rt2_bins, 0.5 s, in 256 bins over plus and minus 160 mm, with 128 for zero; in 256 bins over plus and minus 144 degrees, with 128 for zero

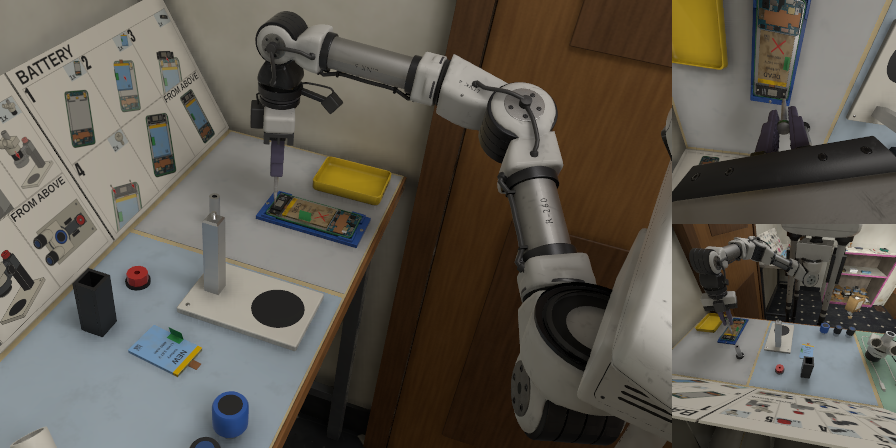R 784 -230 974, 0 0 -100, -55 83 0, 14. Base. Camera 281 561 1577, 34 -72 -61, -86 -50 10

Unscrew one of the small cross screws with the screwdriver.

0 128 128 122 128 128 140 255 128 128 128
